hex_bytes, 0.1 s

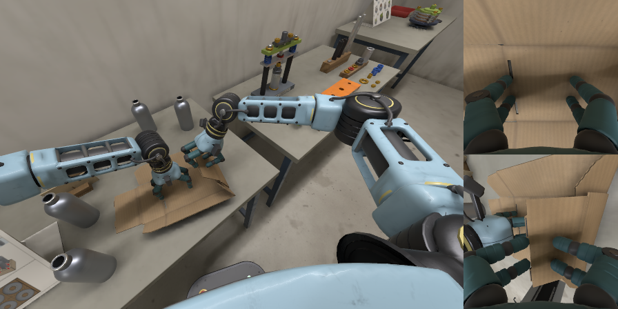R -111 468 325, -45 87 -21, 79 50 37, 29, tips 19 -22 109, 19 23 109, -19 22 108, -19 -23 109. L -206 557 288, 0 100 0, 91 0 42, 87, tips 19 52 131, 19 -51 131, -19 -51 131, -19 51 131. Base. Camera 573, 0 79 62, 100 0 0

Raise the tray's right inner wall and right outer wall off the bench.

8067EA7997CC8077FB9DE8007A784080086E84D80086F84B8007A783F8008008008008008002F7800800800800800800800800800800800800800800800
